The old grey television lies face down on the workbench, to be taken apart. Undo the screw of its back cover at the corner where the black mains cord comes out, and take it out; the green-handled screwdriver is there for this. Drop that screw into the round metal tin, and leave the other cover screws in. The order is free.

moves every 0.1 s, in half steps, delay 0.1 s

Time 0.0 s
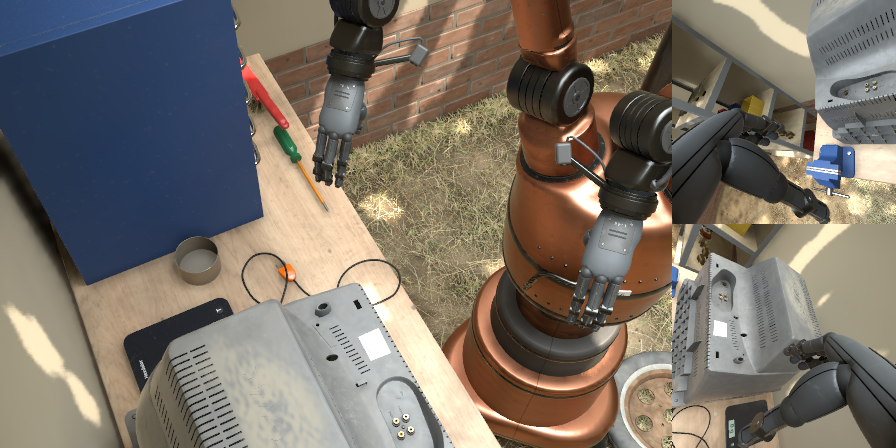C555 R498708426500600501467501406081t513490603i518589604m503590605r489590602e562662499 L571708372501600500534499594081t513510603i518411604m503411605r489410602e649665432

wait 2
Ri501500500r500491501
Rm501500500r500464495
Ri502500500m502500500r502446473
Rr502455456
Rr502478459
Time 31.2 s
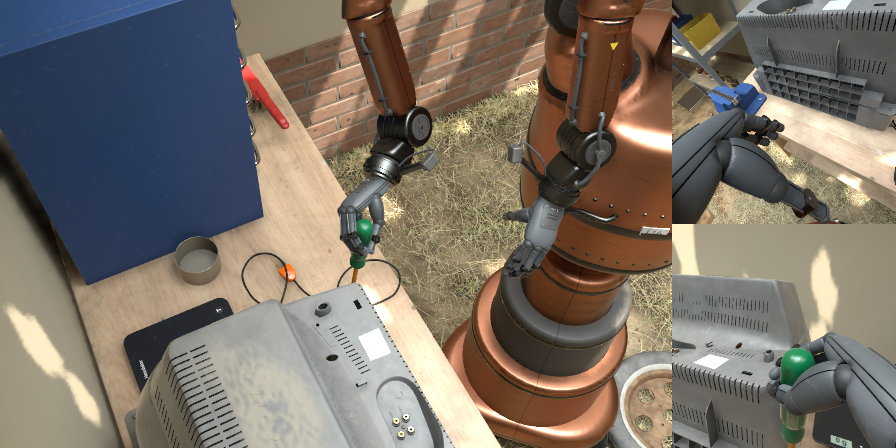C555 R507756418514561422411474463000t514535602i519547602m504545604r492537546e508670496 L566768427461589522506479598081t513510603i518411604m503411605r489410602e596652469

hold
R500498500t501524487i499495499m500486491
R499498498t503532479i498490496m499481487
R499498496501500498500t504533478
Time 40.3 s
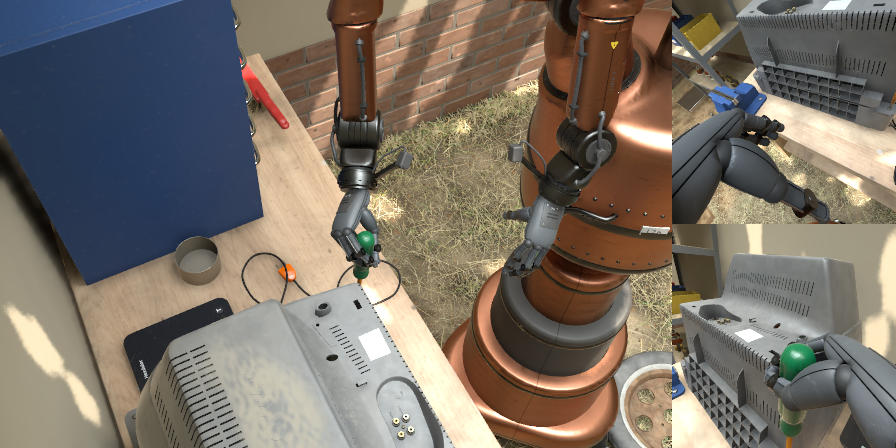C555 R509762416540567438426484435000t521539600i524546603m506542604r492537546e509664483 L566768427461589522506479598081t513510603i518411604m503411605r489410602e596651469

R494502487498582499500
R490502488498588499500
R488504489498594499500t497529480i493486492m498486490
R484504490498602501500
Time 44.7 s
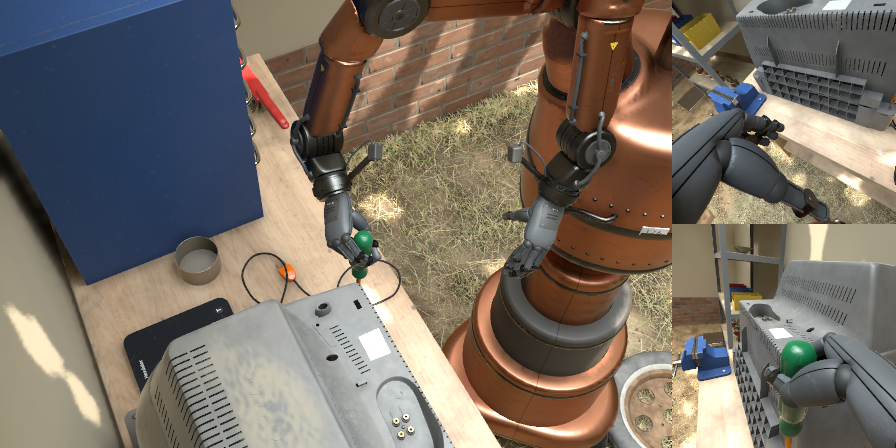C555 R509762417555568451448483417000t525543599i515544601m505542604r492536545e513663466 L566768427461589522506479598081t513510603i518411604m503411605r489410602e596651469

R502500485501588496500t496525482m498484489
R498500486499588496500
R496500487499588496500
R494500487497590497500
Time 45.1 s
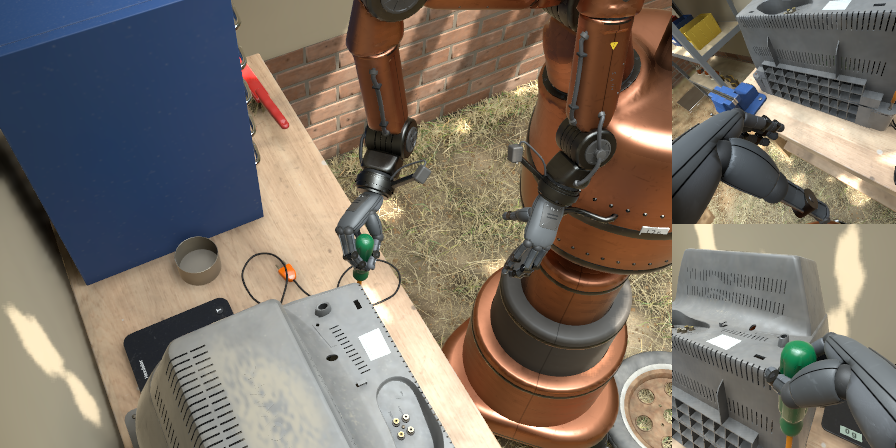C555 R508762414519568429410483460000t524543599i515544601m505542604r492536545e513663465 L566768427461589522506479598081t513510603i518411604m503411605r489410602e596651469

R492500488497590497500
R491500490497592497500
R489500491496596499500
R488500493496600499500
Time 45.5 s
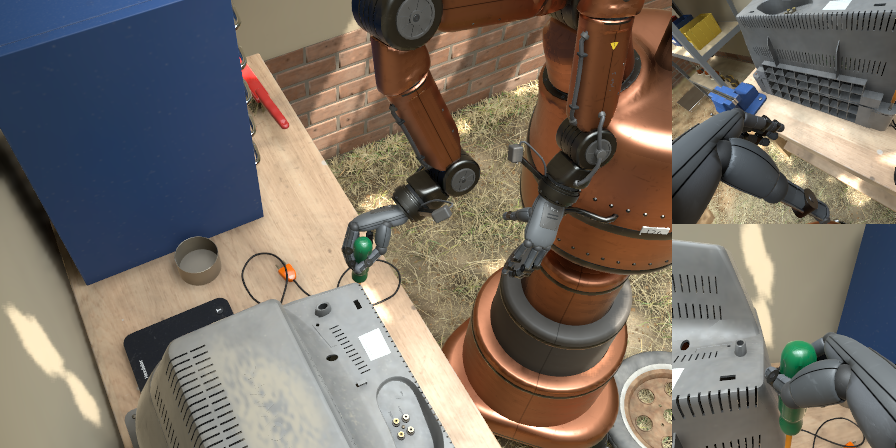C555 R503762413465568435407484533000t524543599i515544601m506543604r492537546e517670451 L567768427461589522506479598081t513510603i518411604m503411605r489410602e596651469

R486500496496606499500
R487504498496598499500
R495514497496558499500
R499520498496508499500
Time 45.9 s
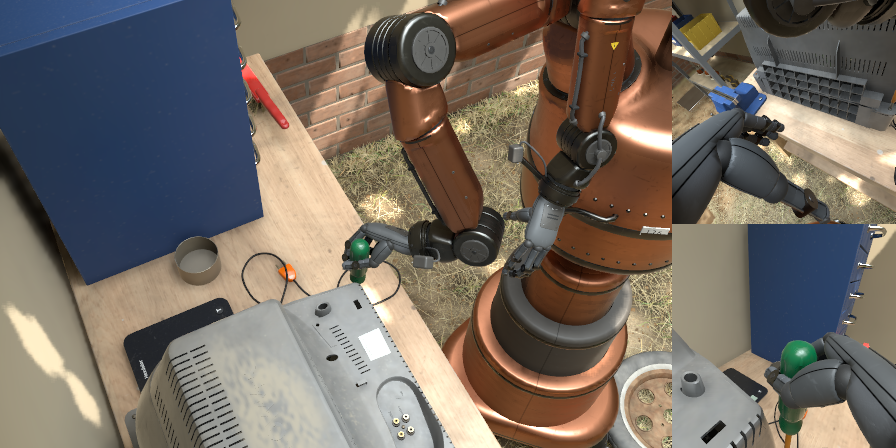C555 R500762413432568473450484585000t524543599i515543601m506543604r492537546e520678443 L567768427460589522506479598081t513510603i518411604m503411605r489410602e596651469

R501520498496456501500e490498516
R505520496498418501500e479482536
R508518498498404499500e477478547
R510518499498402499500e479476548
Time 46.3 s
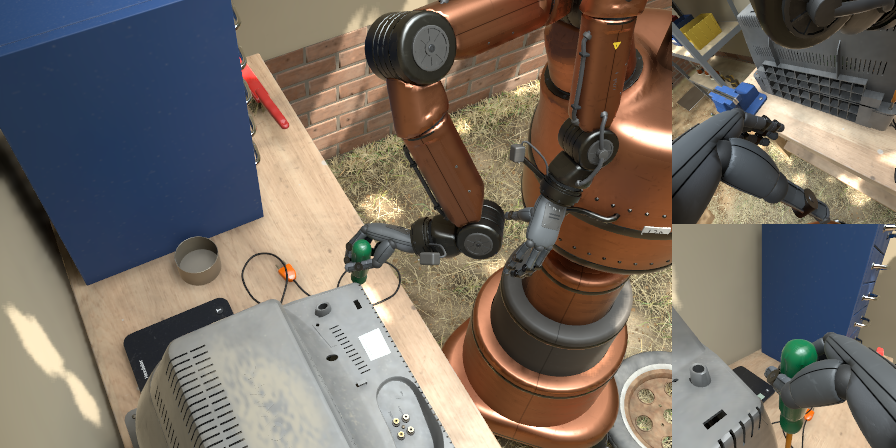C555 R502763412448567448421483558000t525543598i515543601m506543604r492537547e517673449 L567768427460589522506479598081t513510603i518411604m503411605r489410602e596652469

R511518503498404499500
R512518505499406498500
R511518507499408496500
R509516510499410496500
